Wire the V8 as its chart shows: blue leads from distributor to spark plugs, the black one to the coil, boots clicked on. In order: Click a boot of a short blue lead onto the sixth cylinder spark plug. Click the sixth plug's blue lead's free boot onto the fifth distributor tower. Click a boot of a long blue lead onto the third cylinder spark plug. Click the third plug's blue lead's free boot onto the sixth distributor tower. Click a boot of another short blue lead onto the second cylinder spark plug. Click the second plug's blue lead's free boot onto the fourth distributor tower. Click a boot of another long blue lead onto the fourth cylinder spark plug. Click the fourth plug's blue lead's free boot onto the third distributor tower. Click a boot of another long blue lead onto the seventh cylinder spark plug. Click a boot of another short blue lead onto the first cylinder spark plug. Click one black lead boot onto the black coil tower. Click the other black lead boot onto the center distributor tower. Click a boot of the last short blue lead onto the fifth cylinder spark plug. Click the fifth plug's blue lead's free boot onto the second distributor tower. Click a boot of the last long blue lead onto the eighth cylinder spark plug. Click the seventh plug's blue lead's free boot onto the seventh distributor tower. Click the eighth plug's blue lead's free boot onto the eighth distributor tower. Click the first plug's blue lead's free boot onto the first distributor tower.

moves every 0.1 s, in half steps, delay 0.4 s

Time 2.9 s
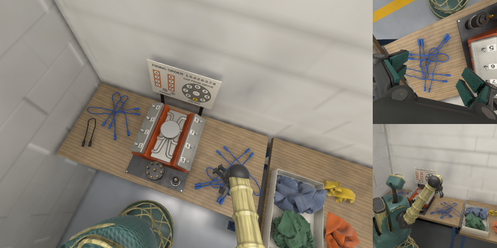C566 R561744278500600500445500583112e544638169

hold
R500498500
R500492500e500492500
R500482500e500482500
R498472501e500472500
R498466501e500464500
R500458500e500458500
R500452500e499456498
R499448498e497456497
R499452498e499458498
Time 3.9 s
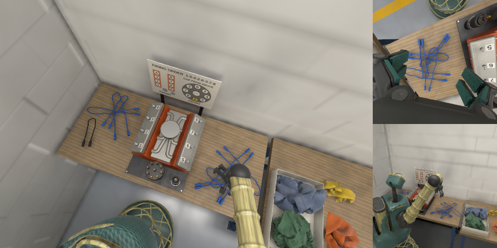C566 R561739278500600500445500584112e544632169

R498456501e500458500
R500458503e500458500
R500458500e500458500
R500460500e500458500
R500458500e500458500
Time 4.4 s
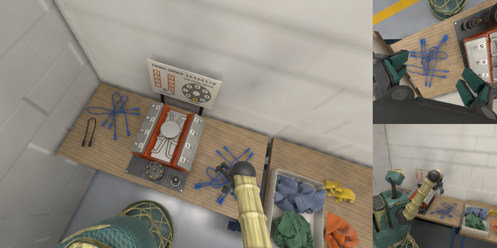C566 R561727278500600500445500584112e543623168

R498460501e500458500
R498458501e500458500
R500458500e500458500
R500458500e500458500
R500456500e500458500
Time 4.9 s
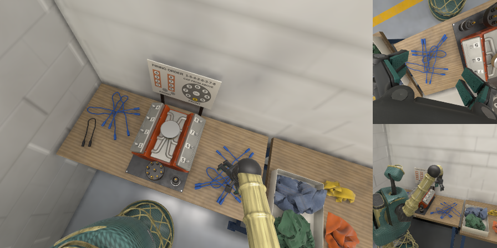C566 R561715278500600500445500584112e543609169

R500458500e500458500
R498458501e500458500
R498458501e500458500
R500460500e500458500
R500458500e500458500
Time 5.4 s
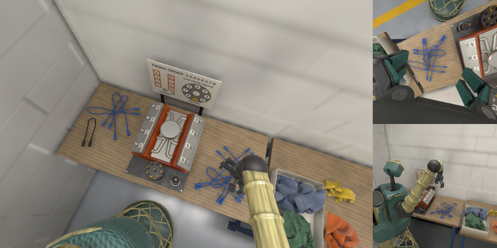C566 R561704278500600500445500584112e543600169

R500458500e500458500
R500458500e500458500
R497458500e500458500
R497458500e500458500
R500458500e500458500
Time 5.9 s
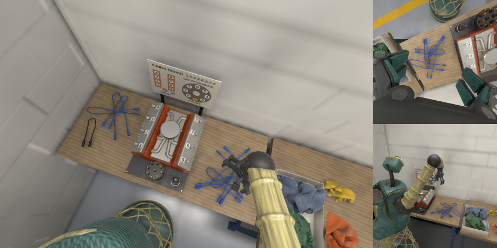C566 R561693278500600500445500583112e543588169

R500458500e500458500
R500464500e501460502
R498472501e504462505
R498480501e503472503
R500488500e501486502
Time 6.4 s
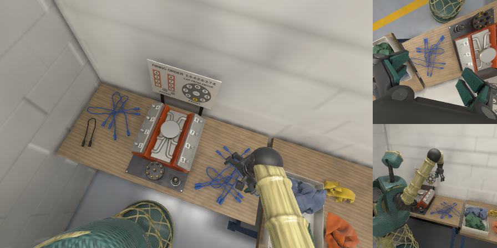C566 R561680278500600500445500584112e543574169

hold
hold
hold
R498498501
hold
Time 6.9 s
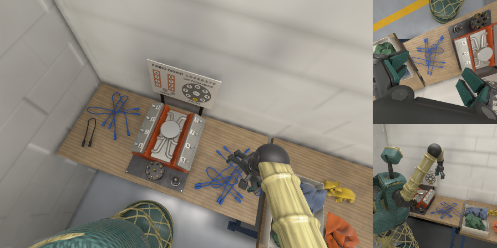C566 R561675278500600500445500583112e544568169

B498500501
B490500504
B478500509
B466500515
B455499519
